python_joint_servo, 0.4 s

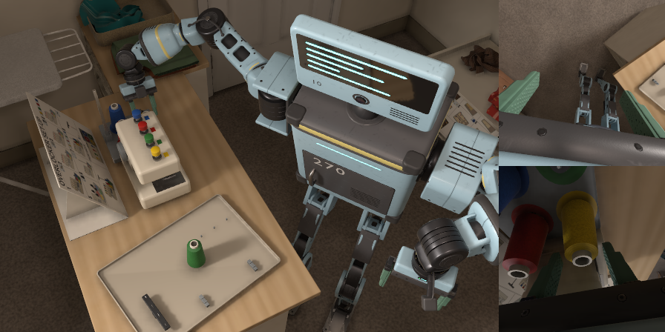R joints 100 123 -110 71 127 -77 60, 66 -729 134, 23 34 -91, -83 55 -1, 55. L joints -6 136 42 115 -49 79 -128, 388 254 406, 1 -1 -100, 7 -100 1, 110. Torso joints 469. Base. Camera 961 176 1430, -54 -30 -79, -50 87 1
right.servo_j([1.743, 2.144, -1.924, 1.234, 2.222, -1.338, 1.049])
right.gripper.move(0.055)
left.servo_j([-0.107, 2.377, 0.725, 2.014, -0.857, 1.375, -2.238])
left.gripper.move(0.110)
torso.move(0.469)
base.move(0.000, 0.000, 0.000)

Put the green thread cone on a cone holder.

right.servo_j([1.560, 2.183, -1.572, 1.336, 2.200, -1.486, 1.192])
right.gripper.move(0.061)
left.servo_j([-0.109, 2.379, 0.725, 2.011, -0.857, 1.374, -2.239])
